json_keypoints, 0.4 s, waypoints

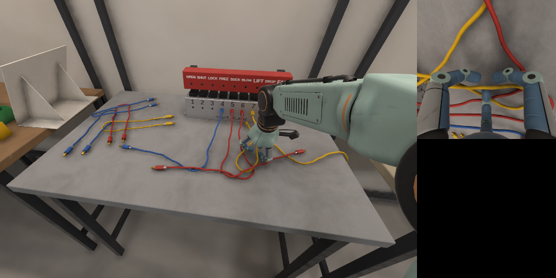R 553 109 875, 25 0 -97, -83 51 -22, 23, tips 0 -19 133, 16 10 133, -18 10 133. Base. Camera 92 222 1318, 75 11 -66, 14 -99 0
{"arm": {"points": [523.1, 109.8, 990.9, 571.4, 98.1, 879.5, 535.4, 120.3, 870.0], "thumb": [0.0, -19.4, 132.9], "index": [16.4, 9.7, 132.5], "middle": [-17.9, 10.2, 132.7]}, "base": [0.0, 0.0, 0.000]}

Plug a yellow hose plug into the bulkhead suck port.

{"arm": {"points": [523.1, 109.9, 995.9, 571.4, 98.2, 884.5, 535.4, 120.3, 875.0], "thumb": [0.0, -18.9, 132.9], "index": [16.6, 9.8, 132.5], "middle": [-17.3, 10.5, 132.9]}, "base": [0.1, 0.0, 0.000]}
